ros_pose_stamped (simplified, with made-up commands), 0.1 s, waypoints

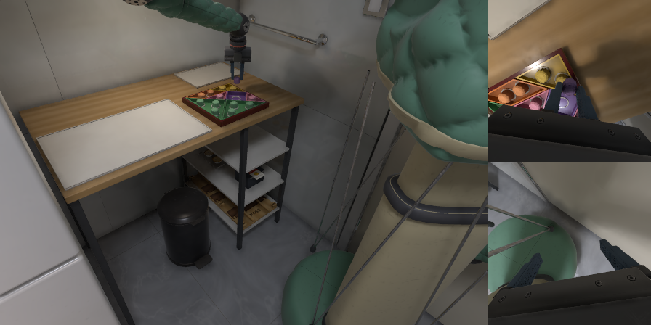R 23 -272 448, 40 -1 -92, -4 -100 -1, 110. L 622 487 930, 1 0 -100, 1 -100 0, 27. Base. Camera -589 511 1405, 79 -5 -62, -3 -100 4
right_pose: {position: {x: 0.0226, y: -0.2721, z: 0.4484}, orientation: {x: -0.979, y: 0.021, z: -0.203, w: 0.001}}
right_gripper: {position: 0.1100}
left_pose: {position: {x: 0.6222, y: 0.4872, z: 0.9298}, orientation: {x: -1.000, y: -0.006, z: -0.004, w: 0.001}}
left_gripper: {position: 0.0274}
base: {forward: 0.0000, left: 0.0000, turn_left: 0.000}

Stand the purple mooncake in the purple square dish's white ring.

right_pose: {position: {x: 0.0230, y: -0.2722, z: 0.4483}, orientation: {x: -0.979, y: 0.021, z: -0.204, w: -0.001}}
left_pose: {position: {x: 0.5472, y: 0.4902, z: 0.9171}, orientation: {x: -1.000, y: -0.010, z: 0.000, w: 0.000}}
left_gripper: {position: 0.0264}
